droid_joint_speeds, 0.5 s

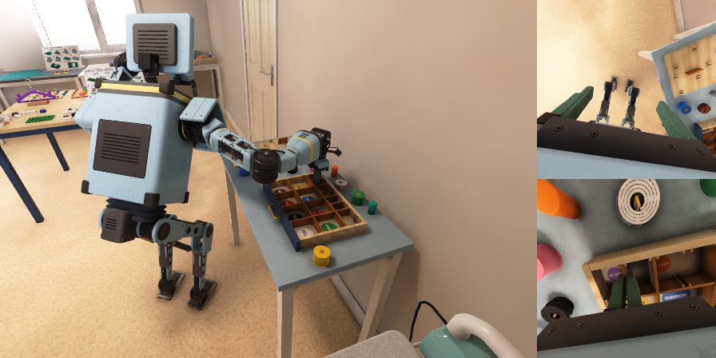R joints -38 59 74 97 80 -92 32, 215 -699 32, 0 -1 -100, -82 -58 0, 4. L joints 152 17 -81 106 122 -98 94, 366 16 303, 0 0 -100, 0 -100 0, 110. Torso joints 325. Base. Camera -846 -826 720, 80 27 -54, 31 -95 -2

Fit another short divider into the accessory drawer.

[0.00, -0.01, 0.02, 0.01, -0.01, -0.01, 0.00, 0.86, 0.00, 0.00, 0.00, 0.00, 0.00, 0.00, 0.00, 0.00, 0.000, 0.000, 0.000, 0.000]
